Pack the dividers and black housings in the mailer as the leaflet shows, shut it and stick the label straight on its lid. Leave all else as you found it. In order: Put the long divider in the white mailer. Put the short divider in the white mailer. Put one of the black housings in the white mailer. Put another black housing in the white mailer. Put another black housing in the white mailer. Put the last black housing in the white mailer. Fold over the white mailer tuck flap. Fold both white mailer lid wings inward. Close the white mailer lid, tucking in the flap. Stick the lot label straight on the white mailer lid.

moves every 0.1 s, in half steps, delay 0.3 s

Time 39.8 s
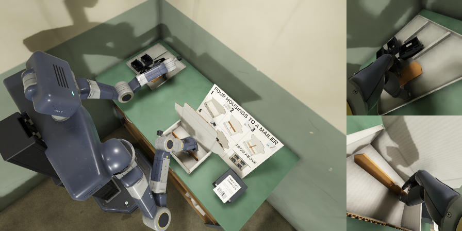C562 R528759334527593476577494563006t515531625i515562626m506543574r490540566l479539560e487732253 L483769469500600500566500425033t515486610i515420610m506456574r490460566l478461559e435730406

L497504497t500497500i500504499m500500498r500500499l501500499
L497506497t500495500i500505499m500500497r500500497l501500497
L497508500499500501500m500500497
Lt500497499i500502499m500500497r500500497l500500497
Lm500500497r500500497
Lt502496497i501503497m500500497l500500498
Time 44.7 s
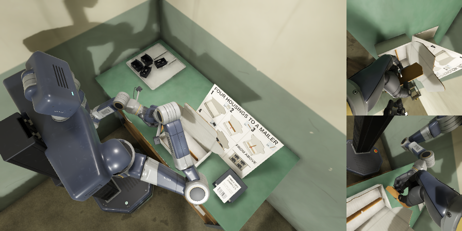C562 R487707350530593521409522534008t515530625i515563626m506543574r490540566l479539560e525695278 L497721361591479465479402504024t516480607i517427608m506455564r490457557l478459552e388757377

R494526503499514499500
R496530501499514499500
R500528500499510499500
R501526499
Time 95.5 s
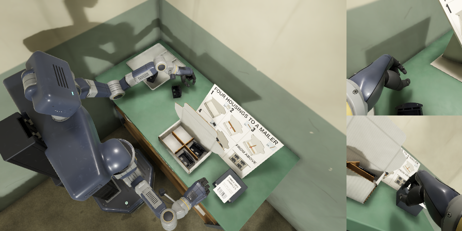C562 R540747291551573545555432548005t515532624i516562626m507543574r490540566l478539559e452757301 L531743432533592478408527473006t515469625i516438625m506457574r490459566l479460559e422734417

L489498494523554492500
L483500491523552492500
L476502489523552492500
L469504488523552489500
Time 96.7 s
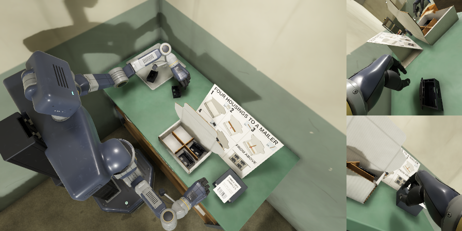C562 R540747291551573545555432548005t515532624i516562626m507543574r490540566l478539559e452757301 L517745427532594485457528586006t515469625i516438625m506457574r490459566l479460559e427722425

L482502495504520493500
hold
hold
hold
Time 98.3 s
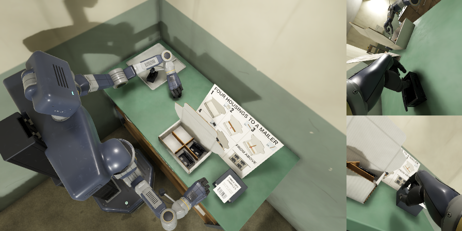C562 R540747291551573545555432548005t515532624i516562626m507543574r490540566l478539559e452757301 L510762424536591482491522597012t515473625i515433626m506457574r490459566l479460559e427723424

hold
Lt500494500i500507500
hold
Lt500494500i501508500
Lt500495500i501508500
Lt500495500i501507500
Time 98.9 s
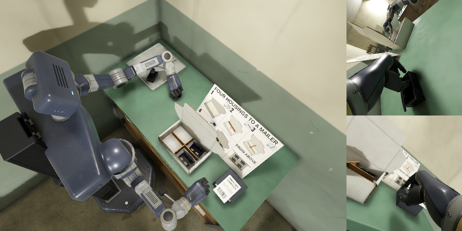C562 R540747291551573545555432548005t515532624i516562626m507543574r490540566l478539559e452757301 L510762424536591482491522597008t515470625i515437626m506457574r490459566l479460559e427723424

Lt500498500i501506499
L497498500t500493497i501510496r500500499
Lt501486495i502515494m500500497r500500497l500500498
Lt502480492i503518492
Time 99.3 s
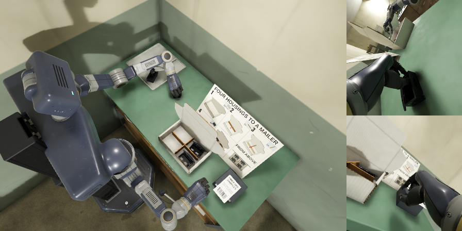C562 R540747291551573545555432548005t515532624i516562626m507543574r490540566l478539559e452757301 L510762424536591482491522597000t515465625i516443627m506457574r490459566l479460559e427723424

Lt502481493i503517493m500500497r500500497l500500497
Li503518493m500500497r500500497
Lm500500497r500500497l501499498
Lm500500497r500500497l501499498
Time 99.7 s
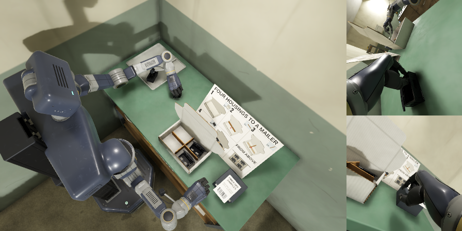C562 R540747291551573545555432548005t515532624i516562626m507543574r490540566l478539559e452757301 L510762424536592482491522597000t515464624i516445626m506457571r490459563l479460557e427723424

hold
Lm500500497r500499497l500500498
L497490500
L497474500m500500497r500499498l500500498
L494454494
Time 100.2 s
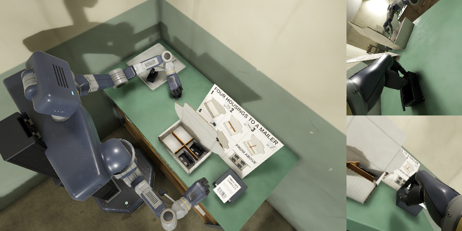C562 R540747291551573545555432548005t515532624i516562626m507543574r490540566l478539559e452757301 L510762424536592482491522597000t515464624i516445626m506457567r490459559l479459554e427723424

L490438487501500499500m500499498r499499498l500499499
L480440467503496500500
L468456440504490502500e461548488
L458468418506488500500e452558479
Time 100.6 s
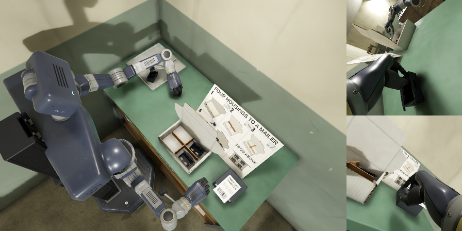C562 R540747291551573545555432548005t515532624i516562626m507543574r490540566l478539559e452757301 L510755423536591482491522597000t515464624i516445626m506457564r490458557l479459552e426723425

L453470407506486500500
L450470401507486502500
L449470400506486503500
L449470400506486503500
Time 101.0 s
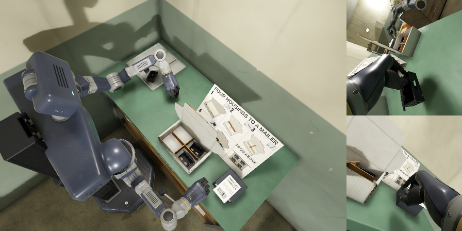C562 R540747291551573545555432548005t515532624i516562626m507543574r490540566l478539559e452757301 L503746409537592489484518597000t515464624i516445626m506456563r490458556l478458551e416735420

L449470400506484503500
L456472398504484502500
L479474399503482500500
L510478405500482500500
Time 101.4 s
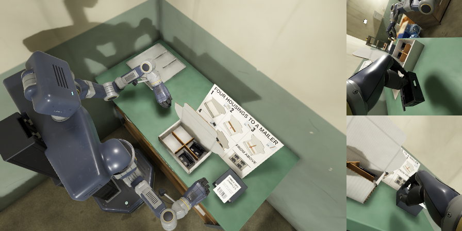C562 R540747291551573545555432548005t515532624i516562626m507543574r490540566l478539559e452757301 L492739388536593499472512595000t515464624i516445626m506456563r490458556l478458551e411743412

L552488424496480498500
L586498443490480495500t503482494m500499500r500499500
L599502450489480494500
L599502453490480493500
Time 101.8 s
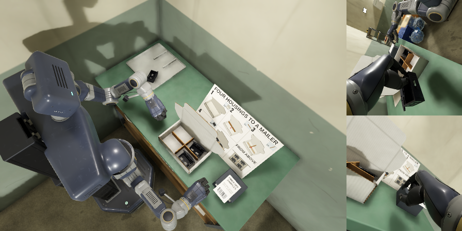C562 R540747291551573545555432548005t515532624i516562626m507543574r490540566l478539559e452757301 L491734367536593505459511591000t515464624i516445626m506456563r490458556l478458551e417743407

L595508454492480491500
L583518460493482490500
L549530476496490493500
L516536493
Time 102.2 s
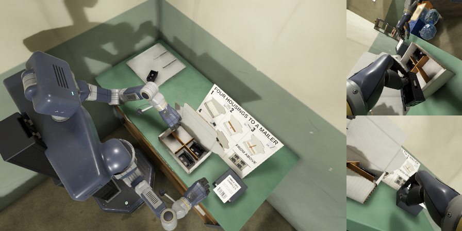C562 R540747291551573545555432548005t515532624i516562626m507543574r490540566l478539559e452757301 L513735355538592504446518582000t515465624i516445626m506455563r490457556l478458551e428738402

L500524503
hold
hold
hold
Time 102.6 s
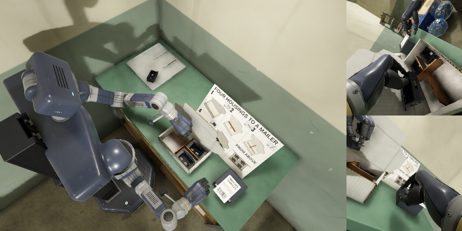C562 R540747291551573545555432548005t515532624i516562626m507543574r490540566l478539559e452757301 L522742350541591504442522578000t515465624i516445626m506455563r490457556l478458551e428739399

L498512504500496500500
L497524506500494500500
L497538506500494500500
L496546504
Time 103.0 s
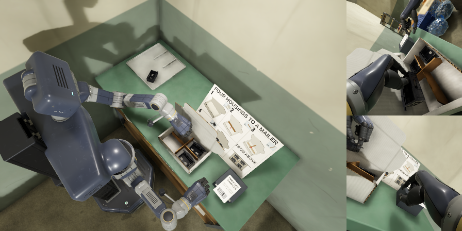C562 R540747291551573545555432548005t515532624i516562626m507543574r490540566l478539559e452757301 L522742351541591505441523578000t515465624i516445626m506455563r490457556l478458551e427740399

L497548503501498499500
L500544500
L500538497
L499530496
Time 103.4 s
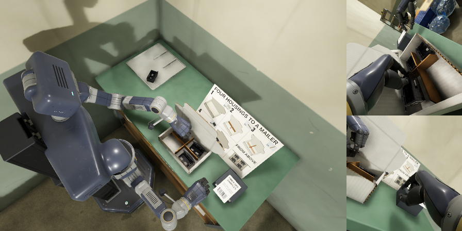C562 R540747291551573545555432548005t515532624i516562626m507543574r490540566l478539559e452757301 L522751352541591506439522576000t515465624i516445626m506455563r490457556l478458551e423744397

L497522497
L499514499
L499506499
hold
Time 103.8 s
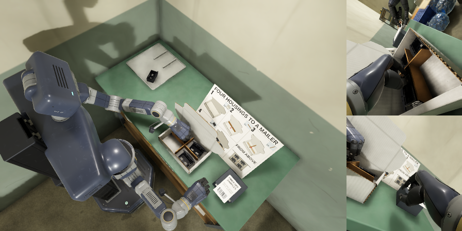C562 R540747291551573545555432548005t515532624i516562626m507543574r490540566l478539559e452757301 L522760351541591507438522576000t515465624i516445626m506455563r490457556l478458551e420745396

hold
Lt503486495i502513495
Lt501495499i501505499
Lt500501500i500499500
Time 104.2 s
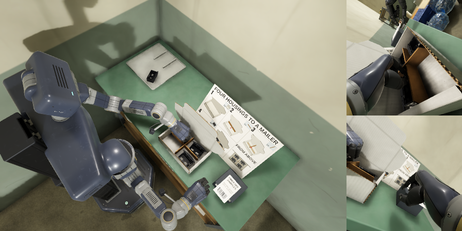C562 R540747291551573545555432548005t515532624i516562626m507543574r490540566l478539559e452757301 L522761351541591507438522576000t515465624i516445626m506455563r490457556l478458551e420746396

Lt500502500i500498500
Lt500503499i500497499
Lt500504500i499496500
Lt500505500i499493499m500502503r500502503l500501502
Lt500501500i499495499m500501504r500503504l501502506
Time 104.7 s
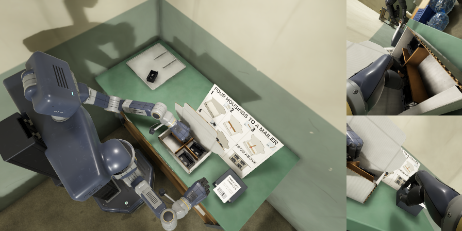C562 R540747291551573545555432548005t515532624i516562626m507543574r490540566l478539559e452757301 L522761351541591507438522576003t515467625i516443626m506455563r490457556l478458551e420746396

Lm500501507r500502507l500501504
Lm500500504
Lt500499500r500500504l500500502
Li500501500m500500502
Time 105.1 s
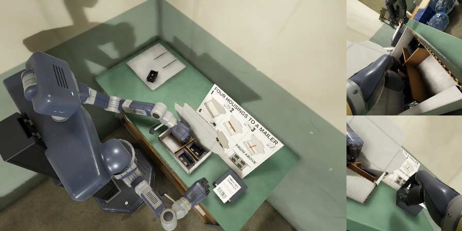C562 R540747291551573545555432548005t515532624i516562626m507543574r490540566l478539559e452757301 L522761351541591507438522576009t515471624i515437625m507456566r490460560l479460555e420746396

L499494501r500500502
L497468500m500500502l500500501
L497438500m500500502
L496416498m499500502l501500501
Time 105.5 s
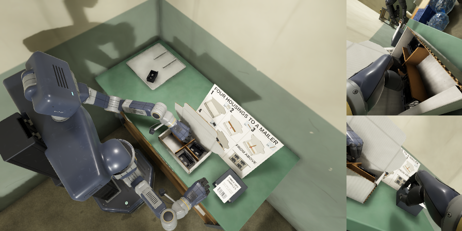C562 R540747291551573545555432548005t515532624i516562626m507543574r490540566l478539559e452757301 L522761351541591507438522576008t515469624i515437625m507456571r490460565l478460558e420746396

L487408495m499500502
L459412489497498503500
L428422483491496508500m500500501l500501501
L410432483488494511500e500496508
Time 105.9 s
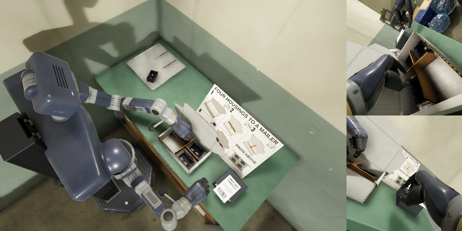C562 R540747291551573545555432548005t515532624i516562626m507543574r490540566l478539559e452757301 L522747351541591507438522576007t515469624i515437625m506457573r490460566l479460559e426741398

L405442496490494512500e495500510
L413462533491492514500
L426482570494488514500
L445502599495488513500
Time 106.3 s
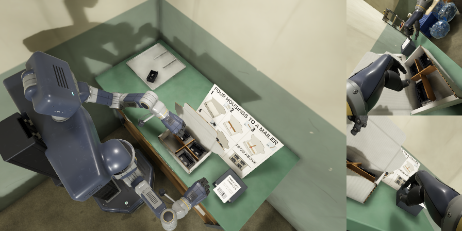C562 R540747291551573545555432548005t515532624i516562626m507543574r490540566l478539559e452757301 L506730348536593502435524572007t515469624i515437625m506457574r490460566l479461560e426741399

L460516609498490513500
L469520612500490511500
L470520614498488510500
L470520614498488510500
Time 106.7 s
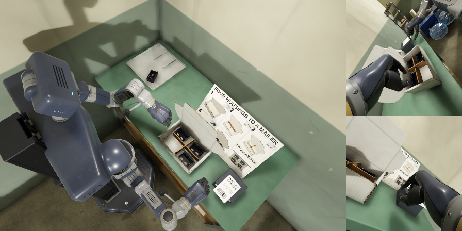C562 R540747291551573545555432548005t515532624i516562626m507543574r490540566l478539559e452757301 L492728364527596500427521565007t515469624i515437625m506457574r490460566l478461560e417744404

L469518612500490508500
L469518612500490508500
L469520612498488510500
L469520612500488511500
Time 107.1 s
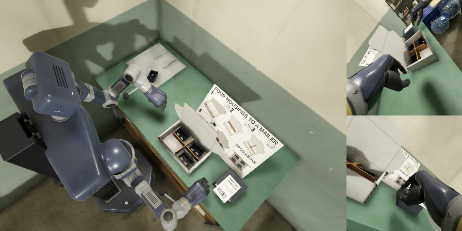C562 R540747291551573545555432548005t515532624i516562626m507543574r490540566l478539559e452757301 L485732389520598501421516559007t515469624i515437625m506457574r490460566l478461560e409746407

L470518611500488508500
L470518611500488508500
L469518612500490508500
L470518611500490508500
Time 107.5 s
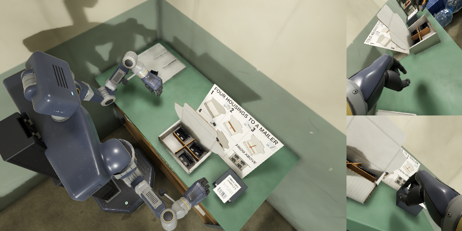C562 R540747291551573545555432548005t515532624i516562626m507543574r490540566l478539559e452757301 L478737414513599501415511551007t515469624i515437625m506457574r490460566l478461560e404746412

L470518611500488508500
L470518611500488508500
L472518607500488508500
L476514589500490506500
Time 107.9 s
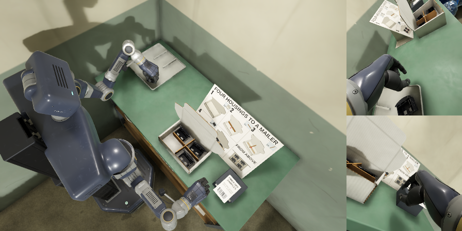C562 R540747291551573545555432548005t515532624i516562626m507543574r490540566l478539559e452757301 L472741440507600501410506544007t515469624i515437625m506457574r490460566l478461560e402741420

L481510565500492506500
L488504534
hold
hold
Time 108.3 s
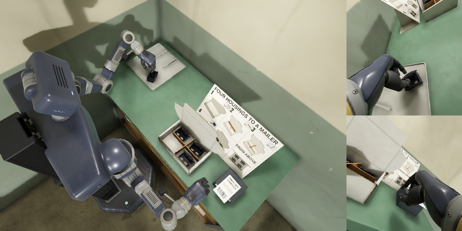C562 R540747291551573545555432548005t515532624i516562626m507543574r490540566l478539559e452757301 L466745461501600500407501537007t515469624i515437625m506457574r490460566l478461560e401736427

hold
hold
hold
L501500499
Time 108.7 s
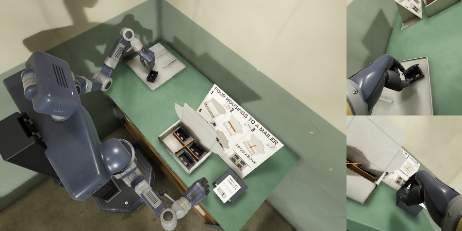C562 R540747291551573545555432548005t515532624i516562626m507543574r490540566l478539559e452757301 L465745464500600500407500536007t515469624i515437625m506457574r490460566l478461560e401735428

hold
hold
hold
L499514499
L499532499
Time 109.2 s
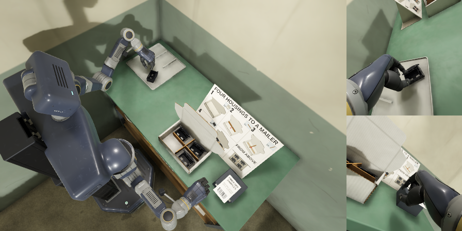C562 R540747291551573545555432548005t515532624i516562626m507543574r490540566l478539559e452757301 L466746464500600500407500536007t515469624i515437625m506457574r490460566l478461560e401735428

L499546499
L499552499
L499544499
L499532499
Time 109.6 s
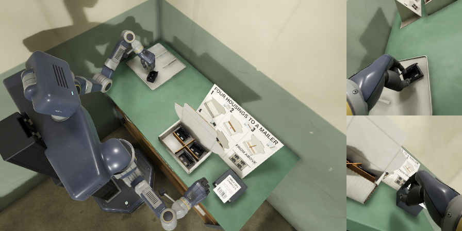C562 R540747291551573545555432548005t515532624i516562626m507543574r490540566l478539559e452757301 L466752464500600500407500536007t515469624i515437625m506457574r490460566l478461560e400738426

L499522499
L499514499
L499506499
hold
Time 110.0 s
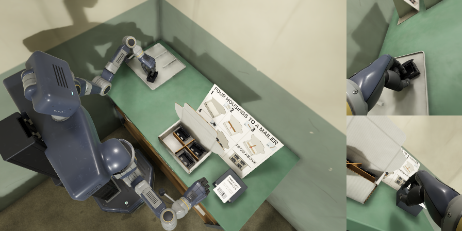C562 R540747291551573545555432548005t515532624i516562626m507543574r490540566l478539559e452757301 L466760464500600500407500536007t515469624i515437625m506457574r490460566l478461560e399740423

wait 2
Lt500495500i500503500
hold
Lt500495500i500504500
Lt500496500i500504500
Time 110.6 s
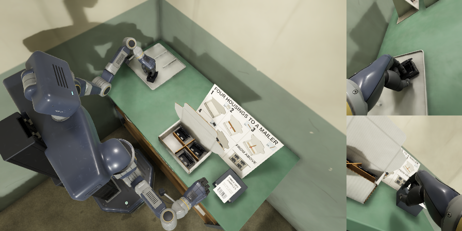C562 R540747291551573545555432548005t515532624i516562626m507543574r490540566l478539559e452757301 L466761464500600500407500536006t515468624i515438625m506457574r490460566l478461560e399740422

Lt500496500
Lt500496500i501504500
Lt500496500i501504500
Lt500496500i501504500
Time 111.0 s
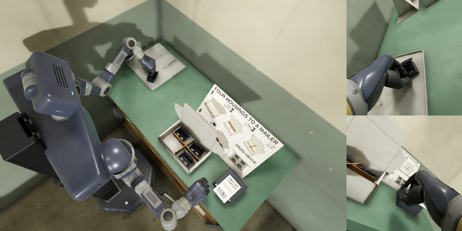C562 R540747291551573545555432548005t515532624i516562626m507543574r490540566l478539559e452757301 L466761464500600500407500536000t515462624i516442625m506457574r490460566l478461560e399740422

Lt500497499i500502499
Lt501491497i501508497m500500498r500500498l501499498
Lt501485494i502514494m500500497r500500497
Lt502483493i503516493m500500497r500500497l501500497
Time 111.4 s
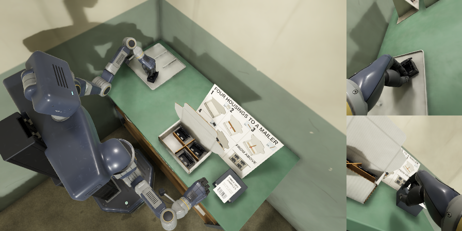C562 R540747291551573545555432548005t515532624i516562626m507543574r490540566l478539559e452757301 L466761464500600500407500536000t515460625i517445626m506457574r490460566l478461560e399740422

Li503516493m500500497r500500497l500500498
L499490499m500500497r500500497l500500498
L497474500m500500497r500500497l500500498
L500456494500498500500m500500497r500500497l501499498
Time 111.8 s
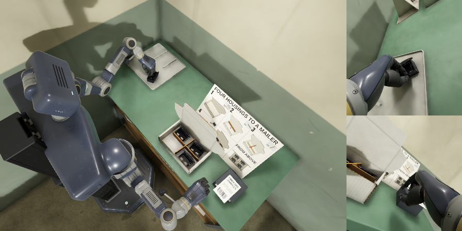C562 R540747291551573545555432548005t515532624i516562626m507543574r490540566l478539559e452757301 L466761464500600500407500536000t515458624i517446625m506457571r490460562l479461556e399740422

L505444487500496500500
L514450468500482500500m500500497r500499497l500499498
L527470438500462500500e498526466
L535490417500450500500m500500497l500500498
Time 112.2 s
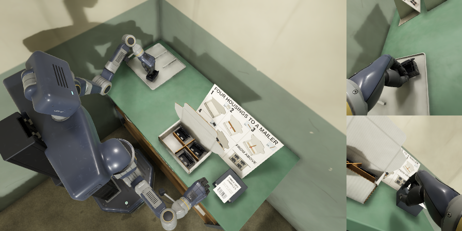C562 R540747291551573545555432548005t515532624i516562626m507543574r490540566l478539559e452757301 L466753463500600500406500534000t515458624i517446625m506456567r490460559l479460554e400739424

L539496410500446500500
L541498409499444499500m500499498r500499499l500499499
L541498409499444499500
L539498410500446500500
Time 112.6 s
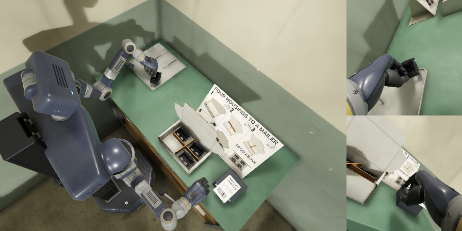C562 R540747291551573545555432548005t515532624i516562626m507543574r490540566l478539559e452757301 L474749447500600501400500500000t515458624i517446625m506456564r490459557l479459552e400746414

L541496412500446500500r499498499
L539500416500446500500
L535508423500448500500
L524524441500460500500
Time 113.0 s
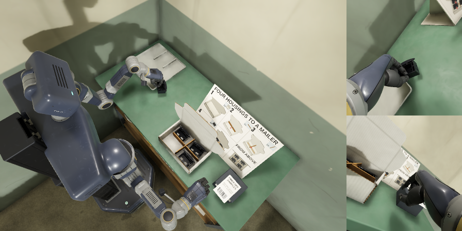C562 R540747291551573545555432548005t515532624i516562626m507543574r490540566l478539559e452757301 L483748427500600500409500459000t515458624i517446625m506455563r490458556l478458551e404750404

L512546469500480500500
L503554489
L497544497
L497528500
